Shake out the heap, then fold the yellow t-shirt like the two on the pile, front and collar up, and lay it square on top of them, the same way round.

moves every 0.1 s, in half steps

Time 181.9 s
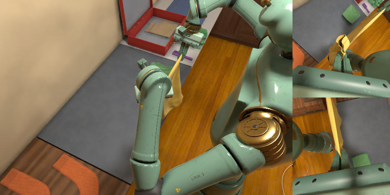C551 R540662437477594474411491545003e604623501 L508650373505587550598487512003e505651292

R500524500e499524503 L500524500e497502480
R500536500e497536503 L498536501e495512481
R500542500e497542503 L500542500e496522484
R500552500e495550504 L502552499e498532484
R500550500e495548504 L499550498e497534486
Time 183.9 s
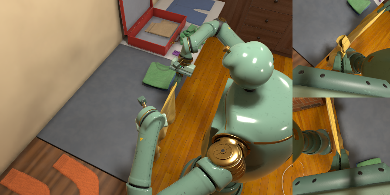C551 R539706437478594474411492545003e598667506 L508694373506587549598486513003e499683284

R502532499e494534507 L502532499e490528497
R502526499e492532507 L502526499e489524498
R502516499501500502500e494522507 L502516499e489516500
Le495506498
hold
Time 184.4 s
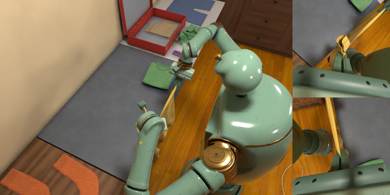C551 R540712437477594474411491545003e596673507 L508700373506587550598486513003e497688283

L502498499501500502500
hold
L500502500
hold
hold
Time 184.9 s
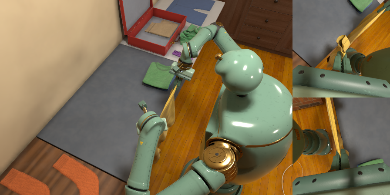C551 R540712437477594474411491545003e596673507 L508700373505587550598487513003e497687283

hold
hold
hold
hold
hold
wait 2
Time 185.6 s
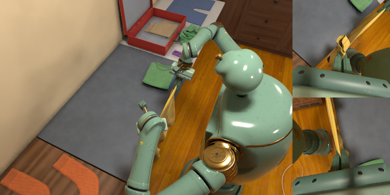C551 R540712437477594474411491545003e596673507 L508700373505587550598487513003e497687283

R498522501 L498522501
R496546501501500502500 L496546501501500502500
R494556502 L493556505
R493552505503502501500 L489550506499500504500
R489548506 L488548507499500504500
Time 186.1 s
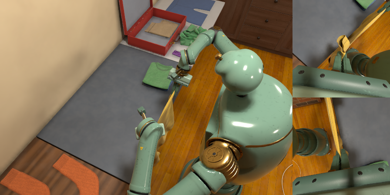C551 R538724438477594475411490545003e596679507 L506711374503587550599489512003e500694282

R487544505 L486544507
R487540505501500504500 L484540508501500504500
R486536507 L482536509
R484530510501502504500 L480532509499496504500
R481526511504502505500 L477528513499494504500
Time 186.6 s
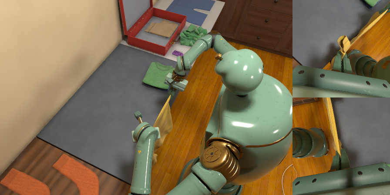C551 R534734440475594477412488546003e596686507 L501722377500587550599492514003e502701282

R476522511505502507500 L473526514501494504500
R473522512503502508500 L468524516501494504500
R471520513503502508500 L462522518501494504500
R468518516502500506500 L460520519501494504500
R466516517502500506500 L458518520501492504500
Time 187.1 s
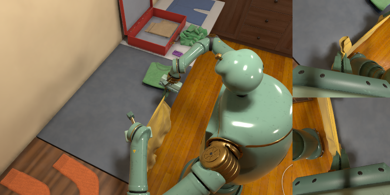C551 R526740444470593479413482546003e595690505 L492728381495586550598494519003e502707286

R464516517505502507500 L457518522502492506500
R462516518505502507500 L453518523502492506500
R462514518503502508500 L453518523501494504500
R460514519503502508500 L454516521501494504500
R463514520503502508500 L454514521502492506500
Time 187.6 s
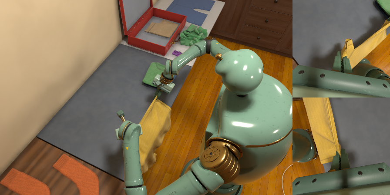C551 R516744449464592483415475546003e592694504 L479733388489585551597497525003e501711293

R462512518505502509500 L455514523503492508500e500524528
R460514519510502511500 L453514523503492509500
R458516520510502511500 L453516523504490511500
R456514520510504511500 L451514524505490513500
R455514523511504513500 L451514524505490513500
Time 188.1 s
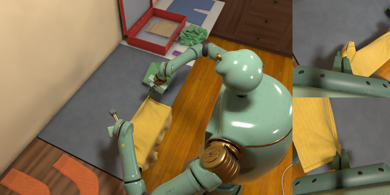C551 R504748454456589491419464546003e588697501 L466738394478582552594505532003e501717300

R455514523511504513500 L449512525504490511500
R455514523509504512500 L448512526504490511500
R454512521509504512500 L448512527505492513500
R454510521511502513500 L451510524505492513500
R456508520511502513500 L453508523504490511500
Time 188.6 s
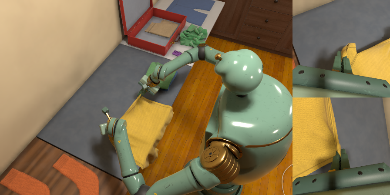C551 R492752460447585501424452543003e583701498 L453741401466578553591513540003e501720308

R459508521510504511500 L453506523504490511500e503514533
R459508521510504511500 L455506523504490511500
R460506519509502512500 L458506520503492514500
R463504516508502510500 L460504519503494514500
R464504517507502508500 L461504521503496514500
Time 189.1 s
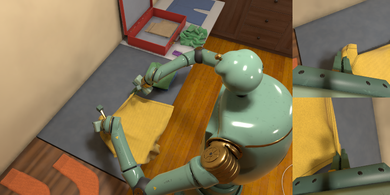C551 R481754466440579509430442541003e579704494 L441744406455573552586520547003e501722316

R464506517507502508500 L461504521502496512500
R464506517507502508500 L460504519502496512500
R466504517505502509500 L462502518502496512500
R466502517505502509500 L464502517503494514500
R466504517507502508500 L464502519501494515500
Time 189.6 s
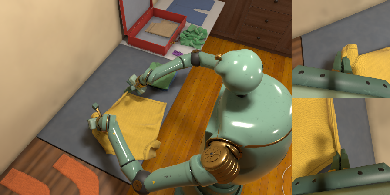C551 R472756471435574514434435538003e574706490 L431745412445566551582529550003e500722323

R466504517507502508500 L466502519502496512500e490484519
R468502516507502508500 L466502517502496512500e483476513
R469502515507502508500 L467502514502496512500e485476512
R469502514507502508500 L469502515502496512500e487478517
R469500514505502507500 L469500515502496512500e490478519
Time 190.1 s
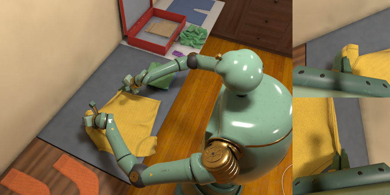C551 R463757475430569519439429535003e570707486 L422746416437560549576537553003e497716328

R471500515505504507500 L469500515502496512500e494486524
R471500515507502508500 L471500515502496512500e497494527
R473500512507502508500 L475500513502496512500e498494524
R484498508 L486498507e498494513
L496496501e499496504
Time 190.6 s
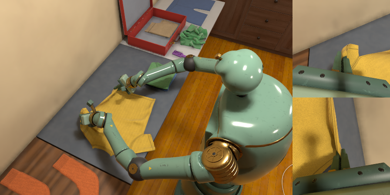C551 R456757478427565524443424533003e565707481 L415747419431553548571542556003e496714334

R502498499 L502498499
hold
hold
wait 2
L513494495499502498500
R502496499503500501500 L526488489500504494500
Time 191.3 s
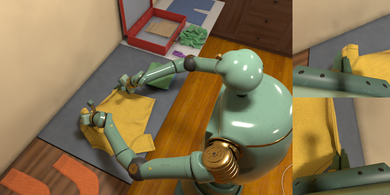C551 R457758478427565524444424533003e565707481 L416746419431554549572542556003e496714333

R502496499503498501500 L531486486500506494500
R504496501502498499500 L531488486500506494500
L532492488499506492500
R504498499 L532494488499506492500
R504498499502498499500 L532496488500506494500
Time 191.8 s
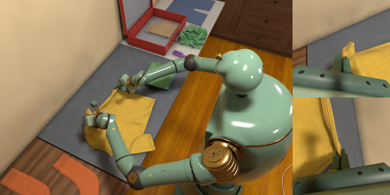C551 R457757478427564524443424532003e566707482 L425744416437558552577537552003e495714325

R506498500 L534496488502506493500
R506498500 L534496488501506491500
R506498500502500499500 L531496486499506492500
R506498500 L534500488499508492500
R508500497502498499500 L536502487500508494500
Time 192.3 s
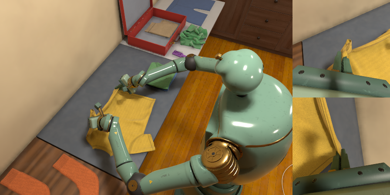C551 R458757478427565524442424530003e567707483 L433743412445562555582531547003e495714317

R509502497504498501500 L536506487498508494500
R509502497504498501500 L536508487498508494500
R509504497502498499500 L536510487500508494500
R511504496502498499500 L536510487499508492500
R512504498504498499500 L536512487499508492500
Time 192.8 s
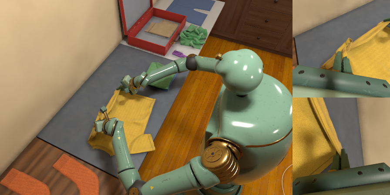C551 R461758477427564524441424527003e569708484 L442746409452566558587527541003e497714310

R512504498 L534514490500508494500
R511504496502498499500 L532516488500508494500
R511504496502498499500 L530516489500508494500
R509506497 L526516490498508494500
R509506497502500499500 L524518491499506496500
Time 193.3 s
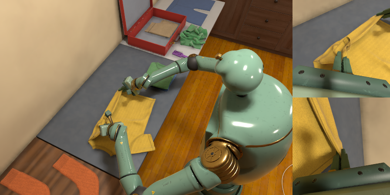C551 R464760476427564524440423524003e570709485 L451750406460568561591522535003e498714305

R508506499 L523518492499504496500
R508506499502498499500 L520520491501504496500
R508506497502498499500 L521522492501506496500e509512490
R508506497 L521524492499506496500
R508506497502498499500 L519524493499506496500
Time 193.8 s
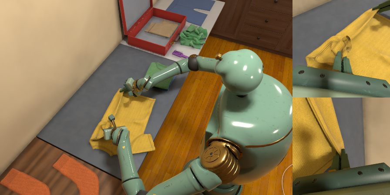C551 R465762476428564525440424523003e572710486 L456756404465570562593519530003e500717302

R508508499 L517526494
R509508497 L515528495501504497500
R508508497502500499500 L513528495501506497500
R504504499 L509518497
R502502499
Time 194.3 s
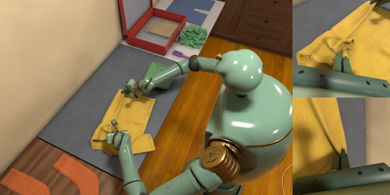C551 R467764475428565525439424521003e573711486 L459763403469571564595517526003e502718300

hold
hold
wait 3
R500498500 L494500496
R498498501 L488502491
L488502491
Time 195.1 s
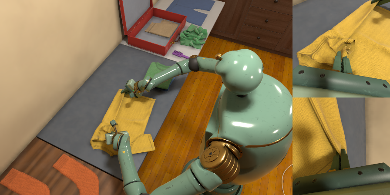C551 R467764475428565525439424521003e573711486 L458763402469571564595517526003e502718300

R496498501500500500506 L492500495499500498506
R496498501 L497498497
R496496501501500502511e494492502 L499498498500500500513
R496494501e496490501
R496492501500500500508e496494501 L502498499500500500509
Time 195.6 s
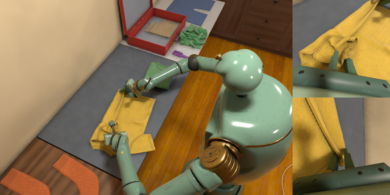C551 R466763476427564525440423521024e572710486 L457763401470571564595517526027e501717300

R496490501e498496501 L502496499
R498490501 L502496499
R502486499 L501490497
R509484497 L504486494500500500503
R516482496 L507480489
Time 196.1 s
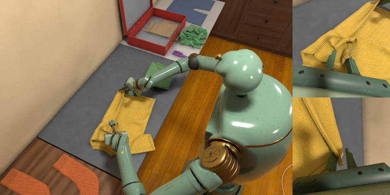C551 R466760476428564525439423521024e572709486 L457761400470571564595517526030e501716299

R521478494500500500503 L508476482
R529474492 L511470477
R534472488 L513466476500500500503
R538470486 L513462472
R538470486 L513462472
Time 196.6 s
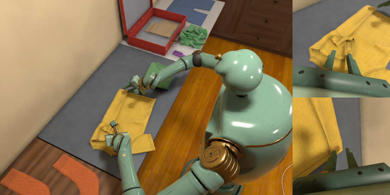C551 R474753473428564525439423521027e577708491 L460752394470571564595517527033e501712292

R524480491 L510476481
R509492497
hold
hold
hold
hold
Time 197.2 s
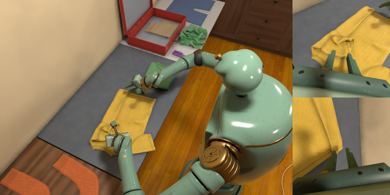C551 R476751472428564525439423521027e579707493 L461751393470571564595517527033e502710289

hold
hold
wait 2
R509494497498500494503 L506492500500488494500
R519488495496500489505 L511486500501476485503
R524484496495500487500 L513484502501472480500
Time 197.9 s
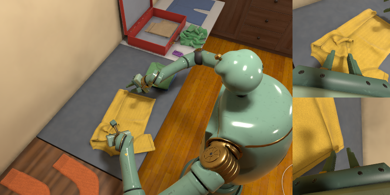C551 R479750471431568524436427523032e579706493 L462749393468573561592510537036e501710290

R523486494495498487500 L515486501499472481500
R521488494497500486500 L515488501499470481500
R523488492497500486504 L515488501501470478503
R523490492495500487500 L517488500501470478500
R523492494495500487500 L516488498499472481500
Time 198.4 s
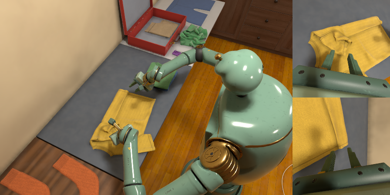C551 R485747469440577521427436525036e580702495 L466746393467579552579493561039e500710293

R523494494495500485500 L519490499499472481500
R523494494495500485503 L519492499499470481503
R523496494495500487500 L519494499501470478500
R523500494495500487500 L519494499501472478500
R523500492497500486500 L519496499499472481500
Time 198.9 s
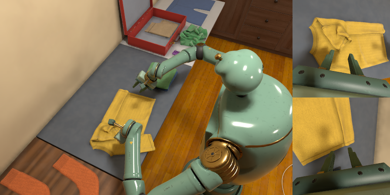C551 R491746468450585517420447528039e580699497 L471744393469585544558480579042e498709297

R523500492497500486500 L520498497499472481503
R523500492495500487500 L520498497500468483500
R523500494495500487500 L521498499502466487500
R523500494495500487500 L523498500500466489500
R524500491495500487503 L523500498500466489500e498506518
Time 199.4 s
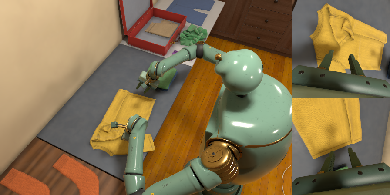C551 R497746466460591514414458530041e579697497 L477744392469588535529474592045e496709301

R524502491497500486500 L522500496500466489500e498506518
R524502491497500486500 L524500496502466489503
R523504492495500487500 L526502495500466489500
R523504494495500487500 L525502497500468487500
R523504494495500487500 L526502497500466487500
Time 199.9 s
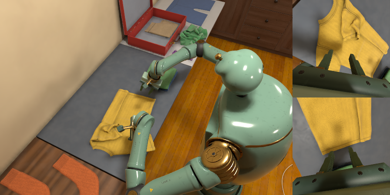C551 R503747464471595510410470531042e579695498 L483744391469591526497472596048e495710306

R523504492495500487500 L526502495500466489500
R524506491495500487500 L528504494500466489500
R524506491495500487500 L528504496502466489500
R525508493497500486500 L530504495502466487500
R524508491497500486503 L528504494500466487503
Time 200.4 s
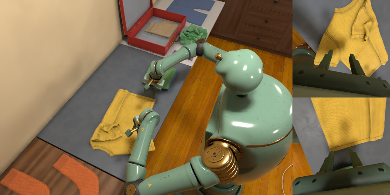C551 R509749462483598506407482532044e579694498 L490746390472594518464473589051e493708310

R524510491495500487500 L528506494500466489500
R523510492495500487500 L530508493500466489500
R523512492495500487500 L531506493500466489500
R523512492495500487500 L531508493500466487500
R515508495 L531508493502466487500
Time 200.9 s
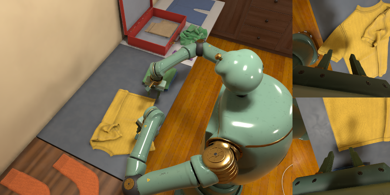C551 R515753460494600502406494533045e578694498 L498748388477597510436477573051e492706314

R506502498499500496500 L534510494502466489503
L533510492500468489500
L533510492500468487500e499502509
L533512492500466487500
L535512491502466489500
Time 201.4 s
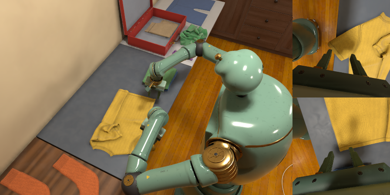C551 R515753459495600501406495533045e578694497 L507751387485599505414485549054e491705316

L535512491502466489500
L533514492500468489500
L522508496500480494500
hold
L502500499
hold
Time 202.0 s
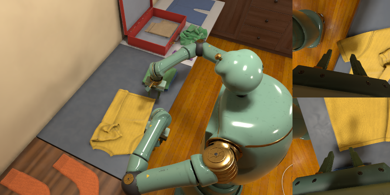C551 R515753459495600502406495533045e578694497 L512753385490599503406489533054e491705317

R502502499 L500502500
R502512499 L500510500
R499524498 L500522500
R499530498 L499530498
R499530498 L499530498
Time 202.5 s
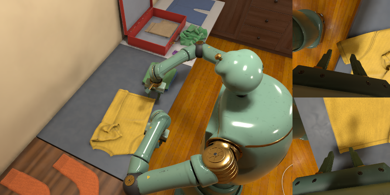C551 R515757459495600502406495533045e578696497 L512757385490599503406490533054e493708316

R502530499 L497530499
R502530499 L498528501e516526492
R502530499 L500530500e516528492
R502528499 L499526498
R500518500 L499518498
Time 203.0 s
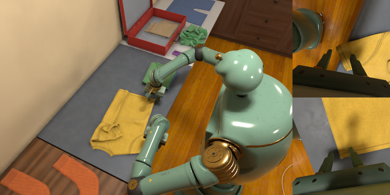C551 R515765459495600502406495533045e579701495 L512765385490599503406490533054e496715314

hold
hold
hold
hold
R502504499 L500504500
R502508499 L502508499
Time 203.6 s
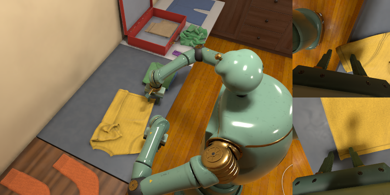C551 R515766459495600502406495533045e579701495 L511767385490599503406489533054e496715314

R500512500 L502510499
R500510500 L500510500
R498508501 L498506501
R496508501500500500494 L494506502499500498494
R494508502 L492506503
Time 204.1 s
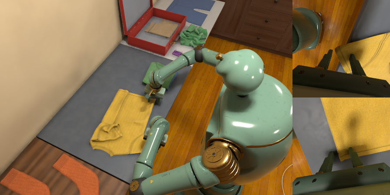C551 R515767459496600502406496533039e579702495 L511768385489599503406489533048e497716314

R490506502501500502495 L492506503499500498493
R489506504 L491506503
R491506503501500502494 L492506503499500498493
R489506504 L492506501
R491506503500500500493 L492506501499500498493
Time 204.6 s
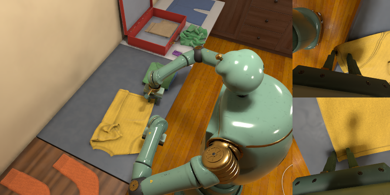C551 R513767460495600502405495532029e578702494 L509767386490599504406489533034e497716314

R491506503 L490506502
R494506502500500500495 L492506503499500498494
R494506502 L491506503
R494506502500500500494 L492506503499500498493
R492506503 L490506502
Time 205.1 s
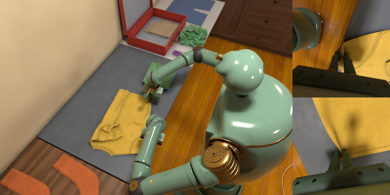C551 R512767460495600502405494532010e577702493 L508767387490599503406490533015e496715314

R492506503500502500497 L488506502500498500492
R492506503 L486506503
R494506502 L491508503500500500504
R497506503499500498495 L492508503500500500495
hold
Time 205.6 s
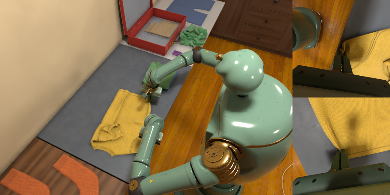C551 R510767461495600502406495533002e576702493 L506767387491600504406490533002e496715315

R499506503 L497508499
R499506503500500500500
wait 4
R499500503 L497494499498500501500
R499494503 L496480499
R498490501 L494470502
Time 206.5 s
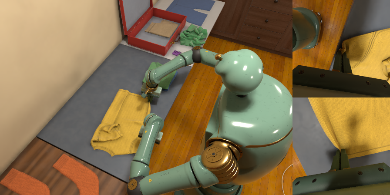C551 R510767461495600502406495533002e576702493 L505765387490599503406490533002e495713315

R498486501 L494468502
R498486501 L492468501
R498488501 L488470502
R496488501 L489470504
R496488501 L489472504
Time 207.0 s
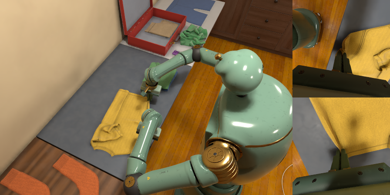C551 R509764461495600502406495533002e575700493 L503757388491600503406490533002e492708316

R496488501 L487472505
R496490501499500498500 L483472506
R494490502499500496500 L481470507
R492492503 L479470508
R492490503499500498500 L474472510e494488507
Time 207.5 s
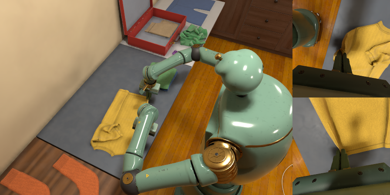C551 R507761462497600501406497533002e574698493 L498749390491600503406490533002e490702317

R492490503499500498500 L472474510
R492492501499500496500 L471476508
R492494501 L469478509
R491496503499500498500 L470484511501500502500
R491496503499500498500 L470490511
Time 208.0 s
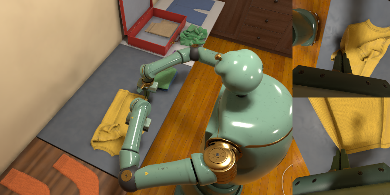C551 R505759463499600500406499533002e571697492 L490744393491600503406490533002e489699320

R491498503499500496500 L470496511
R491498503499500496500 L468498512
R491498503499500496500 L466500512
R491498503499500496500 L464500511
R490498502498500494500 L464500511
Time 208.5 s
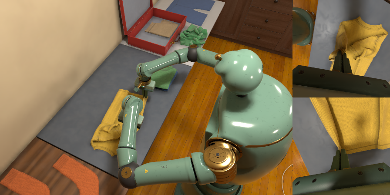C551 R502759464503600499406503533002e568697489 L481743396490599503406490533002e488699322

R491498503 L464498513
R491498503501500496500 L464498513
R489500504501500496500 L464498513
R490500502498500494500 L466500512e503508520
R490498502 L466500510
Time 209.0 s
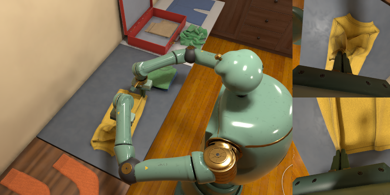C551 R499759464507600498406508533002e564696486 L471743399491600503406490533002e489699327

R491498503499500496500 L469502509
R492500503499500496500 L470504511
R492502503499500496500 L472510510
R491504503499500496500 L472514510
R491504503 L472518510
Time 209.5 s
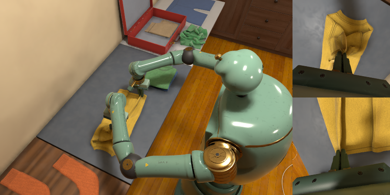C551 R497759465511599496406511533002e561696483 L463745402491600503406490533002e490701332

R492506503499500498500 L472522510
R492506503499500496500 L474524510
R494506502 L477526508
R494506500501500496500 L479526506
R494506502 L481524507
